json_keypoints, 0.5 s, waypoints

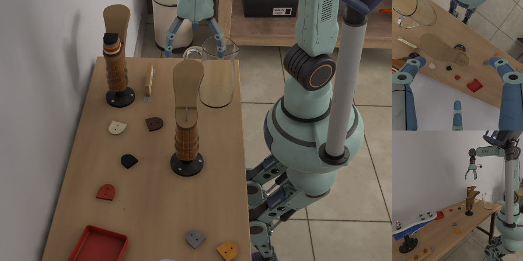R 322 142 457, 0 0 -100, 0 100 0, 132, tips 0 -74 147, 64 37 147, -64 37 147. Base. Camera 316 1066 1144, 0 -67 -74, -100 -1 1
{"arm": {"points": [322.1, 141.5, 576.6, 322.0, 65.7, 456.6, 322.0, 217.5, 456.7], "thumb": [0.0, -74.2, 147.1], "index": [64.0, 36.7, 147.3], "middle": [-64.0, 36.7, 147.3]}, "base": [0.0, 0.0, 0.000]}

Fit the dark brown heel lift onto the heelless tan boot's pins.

{"arm": {"points": [388.6, 99.8, 499.8, 388.0, 41.3, 379.5, 391.7, 159.4, 380.0], "thumb": [0.0, -60.5, 146.6], "index": [45.8, 26.4, 146.7], "middle": [-45.8, 26.3, 146.7]}, "base": [-0.1, 0.0, 0.000]}
